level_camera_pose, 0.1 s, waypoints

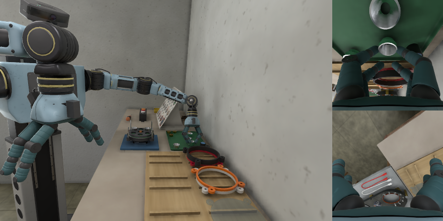R -204 189 347, 0 100 0, 45 0 90, 112, tips 19 -85 119, 19 84 120, -19 84 120, -19 -84 120. L 164 383 944, 3 93 -37, 100 0 6, 31, tips 18 23 131, 19 -24 131, -19 -15 129, -19 17 129. Base. Camera 422, 1 23 97, 100 -5 0
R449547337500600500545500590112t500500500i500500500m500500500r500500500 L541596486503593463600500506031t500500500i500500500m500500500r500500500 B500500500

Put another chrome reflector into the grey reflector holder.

R449547337500600500545500590111i500501499m500501499r500499499 L531581488495593463599500486016t500494499i500510498m500502500r500498500 B500500499
